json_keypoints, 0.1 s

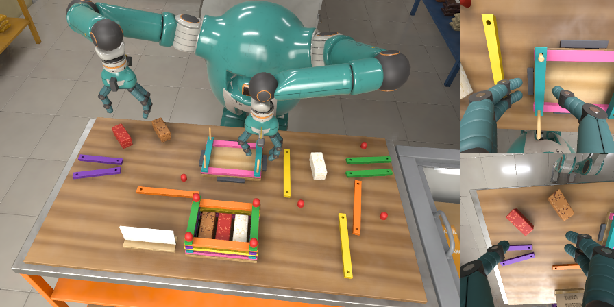R 445 -300 152, 0 0 -100, -12 99 0, 90, tips 0 -54 145, 12 53 147, -12 52 146. L 438 88 63, -1 3 -100, 9 -100 -3, 48, tips 0 33 146, 12 -32 147, -12 -32 147. Base. Camera 1143 159 839, -65 -15 -74, -23 97 0
{"right": {"points": [445.3, -300.4, 272.2, 451.7, -354.3, 152.0, 438.1, -245.6, 152.4], "thumb": [0.0, -54.0, 145.3], "index": [11.5, 53.0, 146.6], "middle": [-11.5, 52.3, 146.3]}, "left": {"points": [439.3, 83.9, 182.7, 441.5, 54.3, 61.6, 435.4, 121.7, 63.9], "thumb": [0.0, 33.1, 146.0], "index": [11.5, -31.7, 147.3], "middle": [-11.5, -31.6, 146.9]}, "base": [0.0, 0.0, 0.000]}

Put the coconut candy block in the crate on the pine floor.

{"right": {"points": [445.3, -300.0, 272.1, 451.8, -353.9, 151.9, 438.2, -245.2, 152.3], "thumb": [0.0, -54.2, 145.3], "index": [11.5, 52.7, 146.1], "middle": [-11.5, 52.6, 146.1]}, "left": {"points": [435.5, 110.8, 203.7, 431.2, 61.3, 81.9, 439.3, 168.6, 85.6], "thumb": [0.0, 54.1, 146.0], "index": [11.5, -52.7, 147.3], "middle": [-11.5, -52.6, 146.9]}}
